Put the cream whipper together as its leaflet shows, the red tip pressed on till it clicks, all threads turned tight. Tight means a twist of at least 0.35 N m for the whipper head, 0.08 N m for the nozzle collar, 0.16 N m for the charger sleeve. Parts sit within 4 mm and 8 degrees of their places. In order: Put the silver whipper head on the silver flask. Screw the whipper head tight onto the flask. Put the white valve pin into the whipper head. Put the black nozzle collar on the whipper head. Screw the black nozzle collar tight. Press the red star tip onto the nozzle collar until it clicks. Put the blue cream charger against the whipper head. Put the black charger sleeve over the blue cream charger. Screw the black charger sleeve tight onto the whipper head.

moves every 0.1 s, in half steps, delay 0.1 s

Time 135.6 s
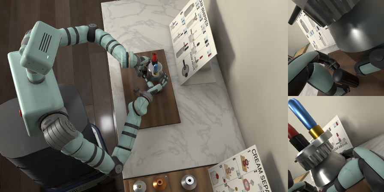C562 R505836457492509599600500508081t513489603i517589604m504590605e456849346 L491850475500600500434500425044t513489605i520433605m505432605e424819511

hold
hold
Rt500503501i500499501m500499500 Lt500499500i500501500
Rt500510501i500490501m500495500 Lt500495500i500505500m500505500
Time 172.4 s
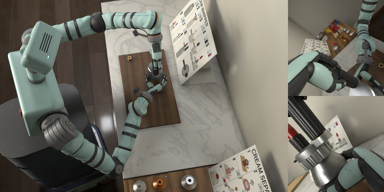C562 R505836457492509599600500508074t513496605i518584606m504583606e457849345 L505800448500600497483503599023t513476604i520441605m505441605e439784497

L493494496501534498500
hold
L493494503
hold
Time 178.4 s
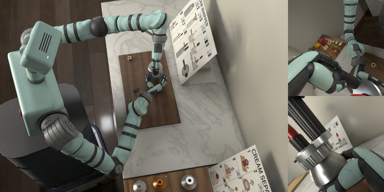C562 R505836457492509599600500508074t513496605i518584606m504583606e457848345 L506800448500600496506504600024t513479604i520443605m506442605e441778485

Lt500501500i500498500m500498500
Lt500502500i500498500m500498499
L494498501503494499500t500502500i500497500m500497500
L494498501502464501500t500504500i500496500m500496500
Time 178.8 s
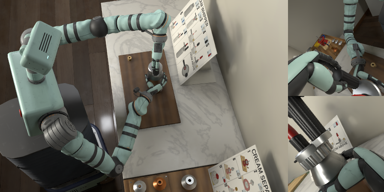C562 R505836457492509599600500508074t513496605i518584606m504583606e457848345 L506799448500600497506503600028t513481604i520440605m506440605e441777485

L493498500500430500500
L492498502498410499500
L492498502498400499500
L494498498500394500500
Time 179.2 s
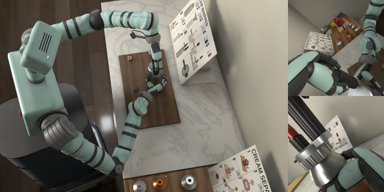C562 R505836457492509599600500508074t513496605i518584606m504583606e457848345 L505800448501600498453502588035t513485604i520437605m506437605e437783500

L497496498498392499500e481472533
L497496498499392497500
L497496498501392498500
L497496498500392500500
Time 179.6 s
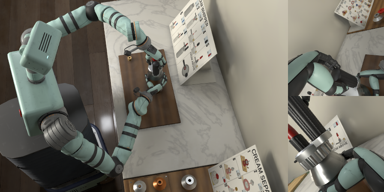C562 R505836457492509599600500508074t513497605i518584606m504583606e457848345 L505800448502600500404502527035t513485604i520437605m506436605e433777508

L498496499498392499500
L499494497501392498500
L499494497503392499500
L498494499503392499500
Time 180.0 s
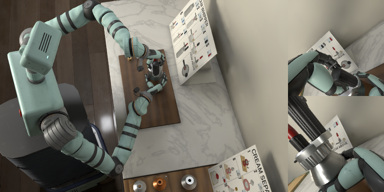C562 R505836457492509599600500508074t513496605i518584606m504583606e457848345 L505800447502600501414502448036t513485604i520437605m506436605e435762495

L498494499503390499500
L497494498501416498500
L495492497501460498500
hold
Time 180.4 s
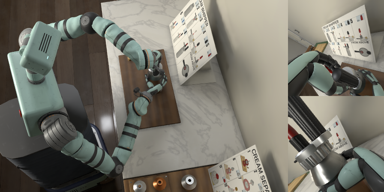C562 R505836457492509599600500508074t513496605i518584606m504583606e457848346 L505800447501600503466503406036t513485604i520437605m506436605e437755471

hold
hold
L497498501t500494500i500505500m500505500
L498498503
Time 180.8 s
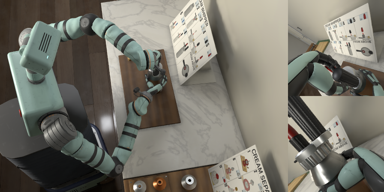C562 R505836457492509599600500508074t513496605i518584606m504583606e457848345 L505799447501600503467503406035t513485604i520437605m506436605e437755469

Li500505500m500505500
Lt500496500i500499500m500505500
Lt500496500m500501500
Lt500497499i499503499m500502499
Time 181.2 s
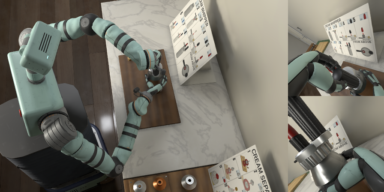C562 R505836457492509599600500508074t513496605i518584606m504583606e457848345 L505800447501600503467503406026t513479605i520440606m506441606e437755469

Lt500490497i499508498m499506497
L496498502500508500500t501489497i499509499m499508498
L496498502499544502500t501487496m499508497
L494498501499584502500t501486496i499508499
